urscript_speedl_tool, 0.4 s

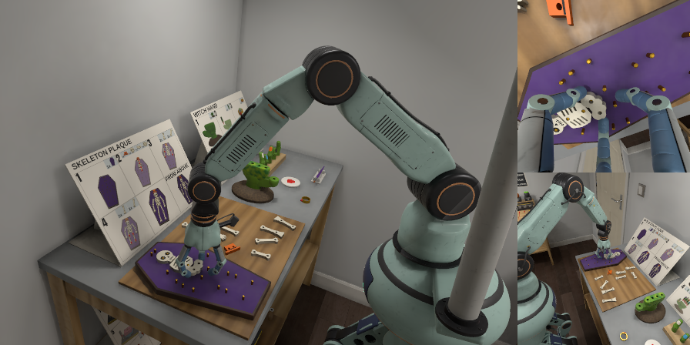R -77 645 670, 0 100 0, 13 0 -99, 52, tips 0 -37 146, 24 14 145, -32 18 147. Base. Camera 695, 5 47 88, 99 -11 0

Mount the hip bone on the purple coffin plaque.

speedl(in_tool([0.000, 0.000, 0.016, 0.00, 0.00, 0.00]), a=5)
rq_move(188)
set_thumb([0.000, 0.000, 0.000])
set_index([0.000, 0.000, 0.000])
set_middle([0.000, 0.000, 0.000])
set_base([0.000, 0.000, 0.000])
